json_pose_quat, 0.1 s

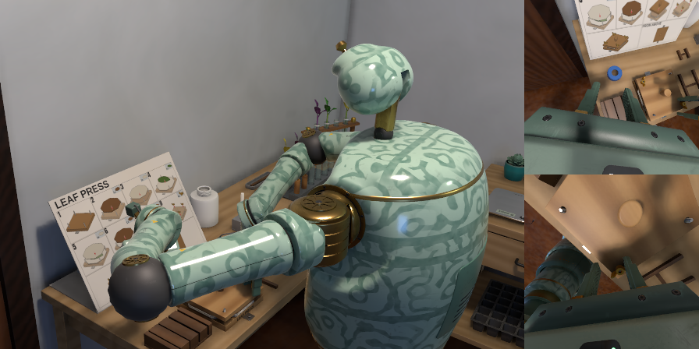R 349 -7 881, 0 0 -100, 88 -48 0, 42. L 468 244 1022, 52 -30 -80, -49 -87 1, 42. Base. Camera -338 1020 1759, 50 -76 -42, -83 -56 4
{"right": {"position": [0.349, -0.007, 0.881], "rotation": [0.002, -0.859, -0.511, 0.000], "gripper": 0.042}, "left": {"position": [0.468, 0.244, 1.022], "rotation": [0.082, 0.918, -0.238, 0.306], "gripper": 0.042}, "base": [0.000, 0.000, 0.000]}

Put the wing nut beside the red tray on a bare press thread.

{"right": {"position": [0.339, -0.032, 0.881], "rotation": [0.000, -0.859, -0.511, -0.001]}, "left": {"position": [0.468, 0.244, 1.023]}}
